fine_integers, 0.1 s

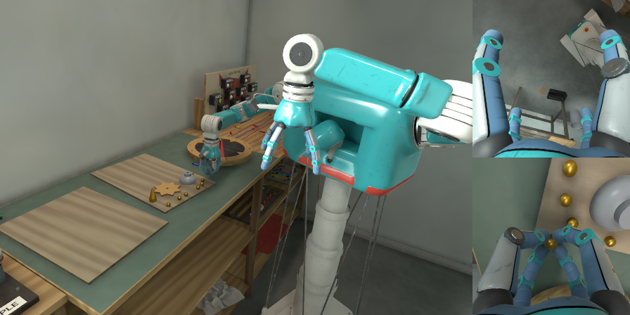R 266 -440 908, 0 0 -100, -25 -97 0, 9, tips 0 -12 121, 11 0 121, 0 11 120, -11 0 121. L 484 124 1242, 0 0 -100, 0 -100 0, 126, tips 0 73 123, 73 0 123, 0 -73 123, -73 0 123. Base. Camera 986 507 1504, -62 -68 -40, -76 65 7
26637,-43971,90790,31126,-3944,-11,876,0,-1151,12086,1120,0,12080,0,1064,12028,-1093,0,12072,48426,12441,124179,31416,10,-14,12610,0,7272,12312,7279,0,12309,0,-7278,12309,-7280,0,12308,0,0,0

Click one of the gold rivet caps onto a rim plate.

24704,-46065,94865,30968,-5028,-26,0,0,504,11030,-1363,0,10343,0,-1335,10333,1385,0,10328,48422,12421,124204,31413,4,1,12610,0,7273,12312,7279,0,12309,0,-7278,12309,-7281,0,12308,22,-1,1
